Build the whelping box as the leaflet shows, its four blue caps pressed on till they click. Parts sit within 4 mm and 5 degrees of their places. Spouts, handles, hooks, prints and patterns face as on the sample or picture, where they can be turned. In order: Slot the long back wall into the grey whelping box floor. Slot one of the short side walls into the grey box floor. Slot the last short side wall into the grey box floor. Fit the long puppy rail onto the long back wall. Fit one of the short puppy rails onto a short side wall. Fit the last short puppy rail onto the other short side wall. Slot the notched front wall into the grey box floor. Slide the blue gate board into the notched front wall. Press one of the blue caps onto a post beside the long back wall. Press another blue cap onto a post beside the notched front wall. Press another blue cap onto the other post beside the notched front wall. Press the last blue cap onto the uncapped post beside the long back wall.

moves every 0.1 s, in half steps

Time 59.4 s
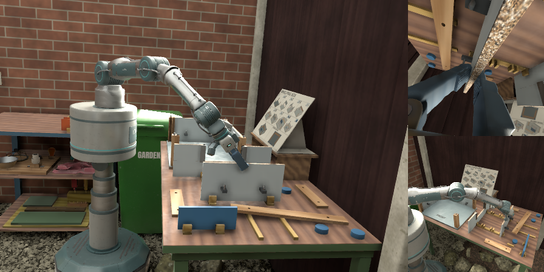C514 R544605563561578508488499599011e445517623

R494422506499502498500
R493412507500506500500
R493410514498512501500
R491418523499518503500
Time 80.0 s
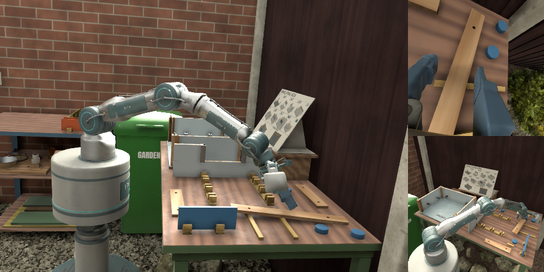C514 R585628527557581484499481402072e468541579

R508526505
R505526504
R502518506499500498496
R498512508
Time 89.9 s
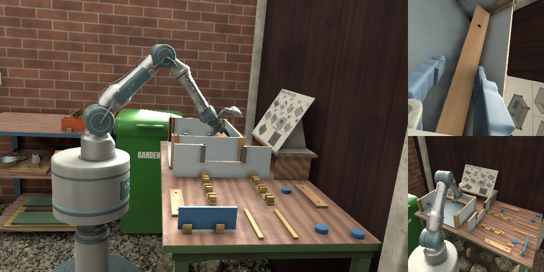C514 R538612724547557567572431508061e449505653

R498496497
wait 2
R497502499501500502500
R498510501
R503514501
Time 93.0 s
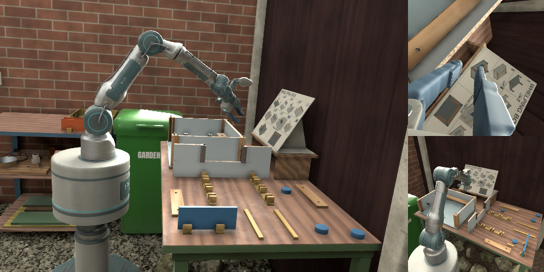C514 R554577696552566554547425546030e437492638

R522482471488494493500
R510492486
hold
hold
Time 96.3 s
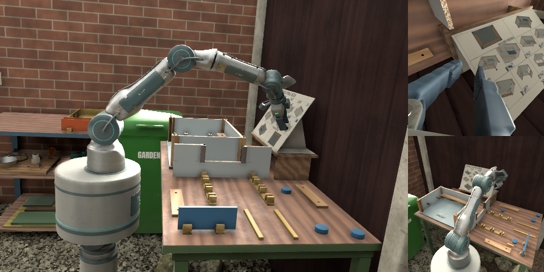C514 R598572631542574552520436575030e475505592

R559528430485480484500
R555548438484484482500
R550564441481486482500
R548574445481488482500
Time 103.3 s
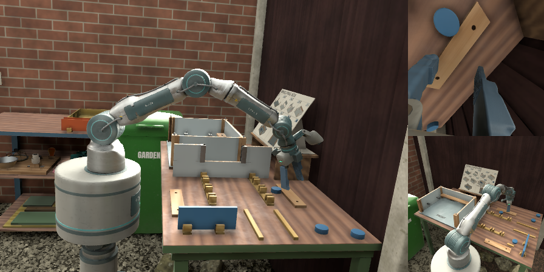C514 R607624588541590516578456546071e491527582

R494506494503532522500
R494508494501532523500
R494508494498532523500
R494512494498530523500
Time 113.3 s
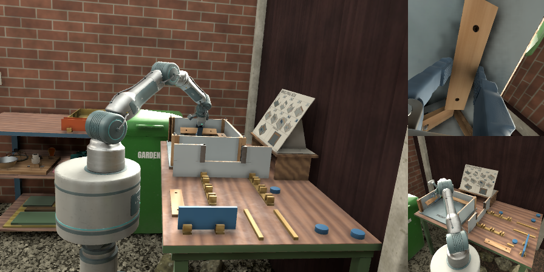C514 R497614773491573568492431572047e453524658

R497502499
R497502499
hold
hold
hold
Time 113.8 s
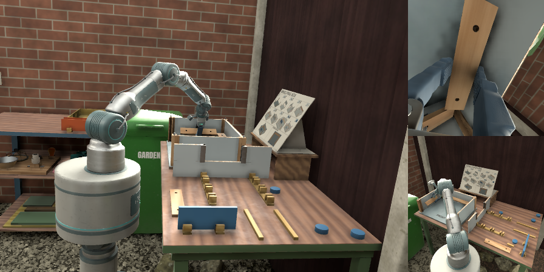C514 R497615773491573568492431572047e453525658

R497500499500500500514
hold
R496496498
R497492495
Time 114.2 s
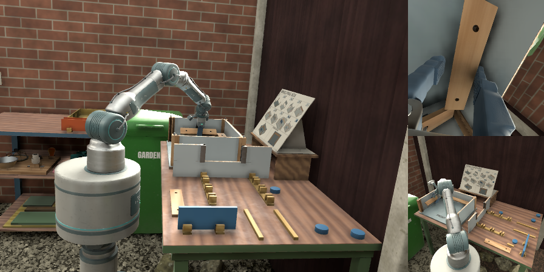C514 R497615773491573568492431572061e453525658

R498488489
R498486487
R500490486
R501496490
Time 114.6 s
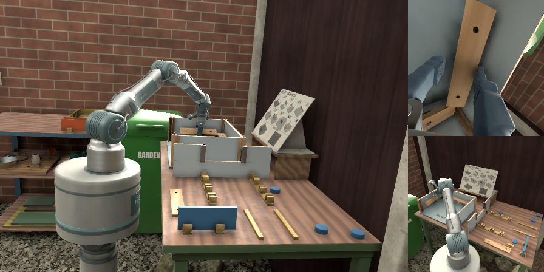C514 R497613771491573568492431572061e453523657

R498500494
hold
hold
hold
R499502498
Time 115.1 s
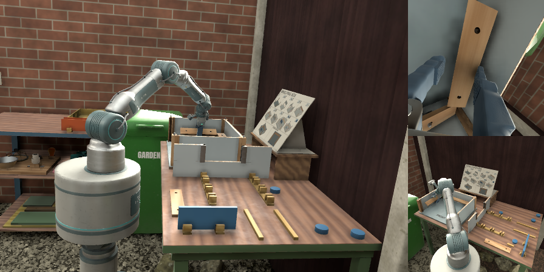C514 R497614771491573568492431572061e453523657

R499510498499498498500
R498516501
R499514506
R497512507
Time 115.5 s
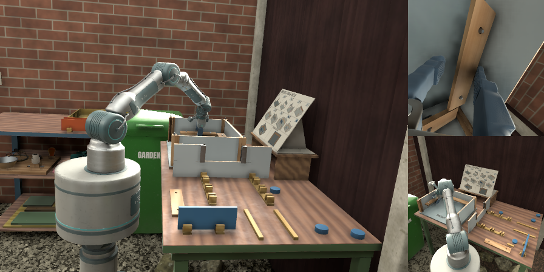C514 R497617771491573567491432573061e454525658

R498512504
R497508502
R498504501
R497500499
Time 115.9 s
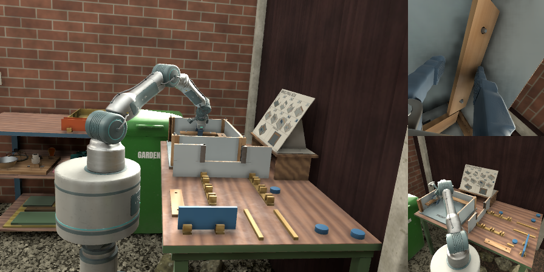C514 R497620772491573568491432573061e454527659

hold
hold
R498488494
R498474489
R501452483503502501500
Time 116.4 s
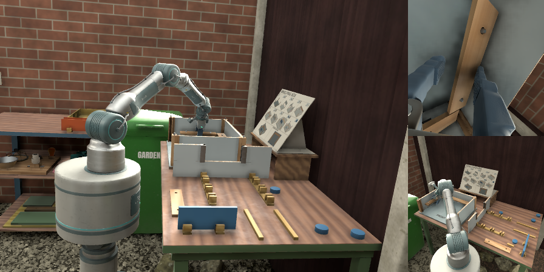C514 R497619772491573568491432573061e454525658

R501436476
R501420466
R501410458498498501500
R499414443498494501500
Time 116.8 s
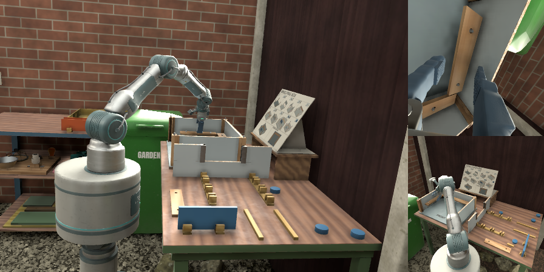C514 R497605767491572569492431572061e451515651

R496428431497490502500
R490446416496484501500
R487462403494480502500
R485476393493478500500
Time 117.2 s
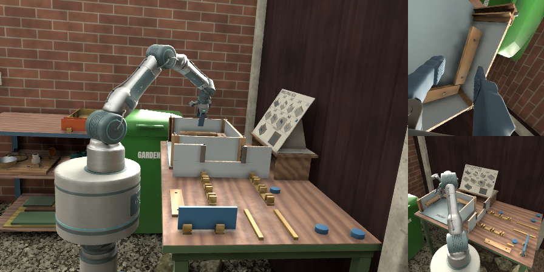C514 R496591749484574565485433572061e449504640

R484482388493476500503
R482484388494476499500
R482486388495476496504
R483486387497476495500
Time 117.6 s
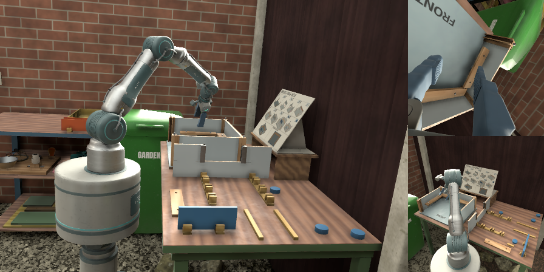C514 R493588727476576560472435571065e447496628

R483484387497476492500
R483484387499478491500
R483484387500478488503
R485486386500478488500
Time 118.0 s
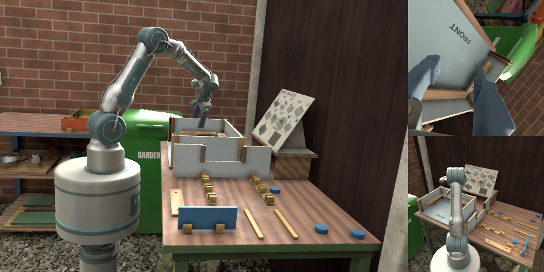C514 R490585704472578556458438566068e442488616

R486486387501480487500
R486488387500480486500
R485488386501480483504
R486492387501480483500
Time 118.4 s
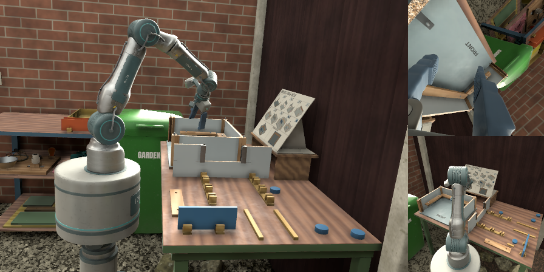C514 R488582681473580553443442558072e434482605

R488496386501480483500
R488502386500480481500
R488508386500480481500
R486512387497480481500
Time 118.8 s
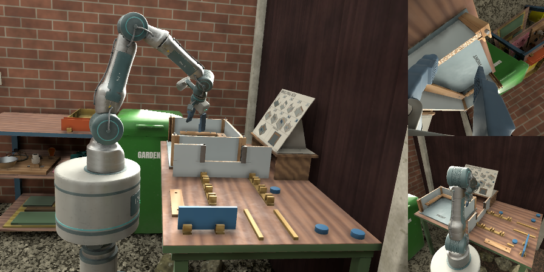C514 R485582658476583551428450548072e425479595

R488514386494480480500
R488514386494480480500
R488516386492480481500
R489522388490480480500
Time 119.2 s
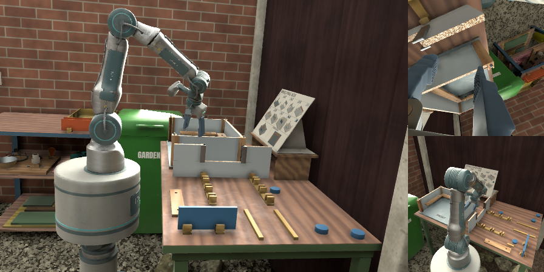C514 R483586635481587546416461539072e417477590

R489526388488480482500
R488534391486480483500
R490542394486480485500
R490550397482480488500
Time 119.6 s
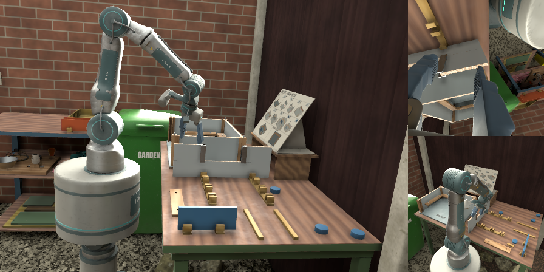C514 R481592613486592538408475529072e413476587

R489556399481480489500
R488558401482478490500
R489558399481478493500
R489558399480478494500
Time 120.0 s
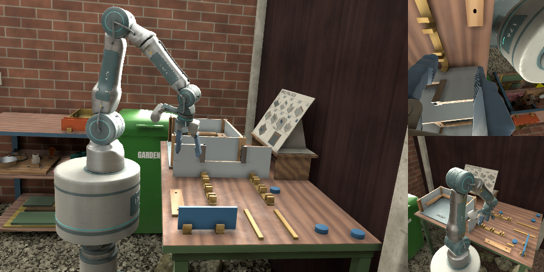C514 R478604593488596526403483517072e417477585

R489558399479478497500
R486558399480478499500
R488558398481478500500
R488558401482478502500
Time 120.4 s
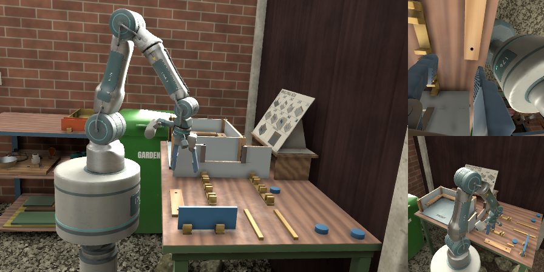C514 R476616572486598512401486503072e426479581

R489556402482478505500
R490550411484480505500
R491542424487482506500
R493532445491488504500
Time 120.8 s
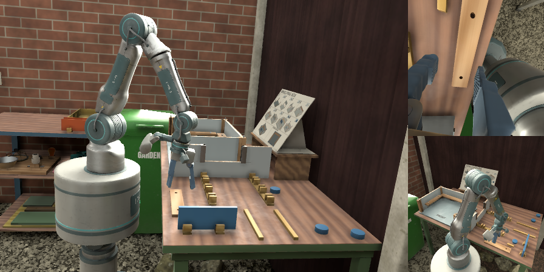C514 R474626554482598502402482491072e437483573

R495520463492492503500
R498508482
R498502494498498501500
hold
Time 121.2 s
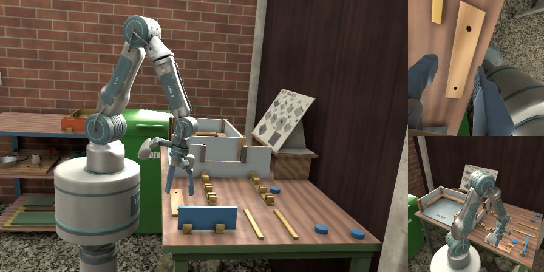C514 R473629549480598498403480488072e440484571

hold
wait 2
R499498503
R499500506
hold
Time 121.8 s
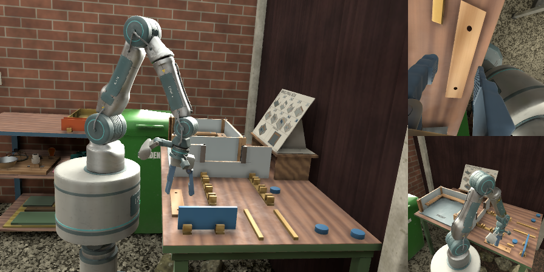C514 R473630550480598498403480488072e441484571

hold
hold
R500504500499500498497
R500512500499500498491
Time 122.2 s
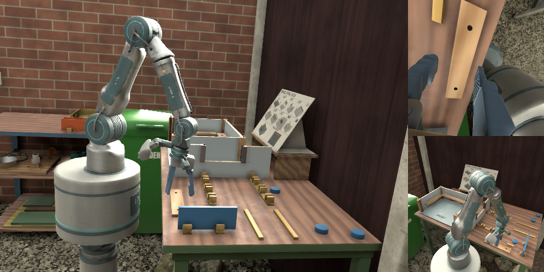C514 R473631550481598498403481488072e441485571

R503524501
R503530501
R503530501
R501524502500500500496
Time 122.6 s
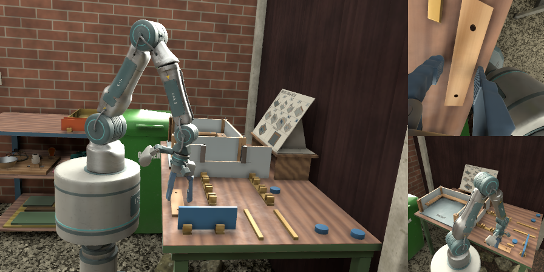C514 R474637550481598498403480488059e446487568

R503514501
R506508501
R504502502499500498500
hold
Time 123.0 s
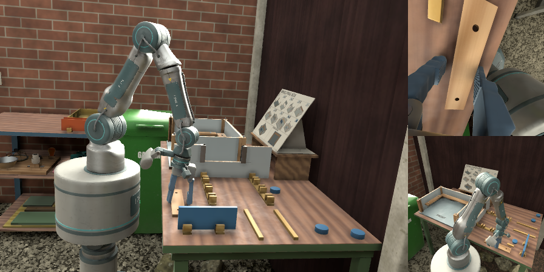C514 R475639550481598498403481488059e449489567

R498500501500500500483
hold
hold
R498498501
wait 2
R498494501
